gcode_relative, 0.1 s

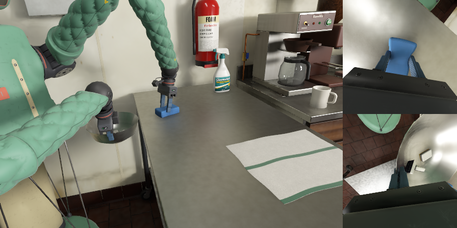R 419 182 943, -21 26 -94, -64 69 34, 3. L 442 536 933, -8 -17 -98, -90 43 0, 50. Camera 1050 -340 1366, -50 77 -40, 85 53 -6

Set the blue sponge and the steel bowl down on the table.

T1 G91 G1 X16.0 Y2.8 Z14.7 A0.0 B0.0 C0.0 S0.0
T2 G91 G1 X0.0 Y0.0 Z0.0 A0.0 B0.0 C0.0 S48.6
